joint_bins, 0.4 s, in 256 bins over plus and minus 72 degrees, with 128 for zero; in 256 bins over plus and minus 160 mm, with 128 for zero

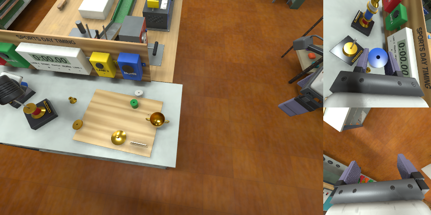R joints 95 67 -77 118 -81 100 3, 441 -329 1295, 6 6 -100, 75 -66 1, 94. L joints 67 84 -86 102 26 -68 -54, 487 649 1129, 45 68 -58, 89 -24 39, 41. Torso joints 499. Base. Camera 220 6 1625, 42 4 -91, 10 -99 0

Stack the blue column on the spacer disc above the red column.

128 128 128 128 128 128 128 255 127 136 127 126 126 140 82 84 128 128 128 128
